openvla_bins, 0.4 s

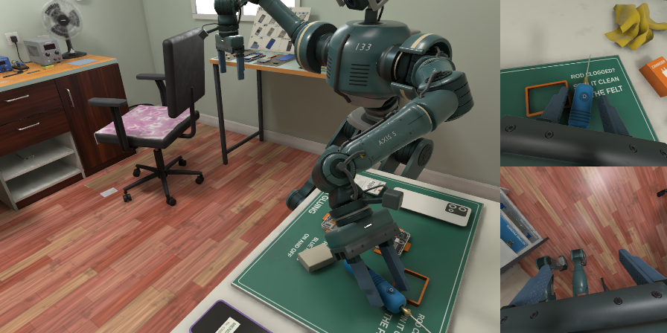R -62 -319 1172, 5 87 49, -54 -39 75, 110. L 222 199 554, 38 90 -20, -88 28 -39, 50. Base. Camera 492, -5 -87 -49

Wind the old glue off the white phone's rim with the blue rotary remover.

128 128 128 128 128 128 255 128 128 128 128 128 128 12 128 128 128
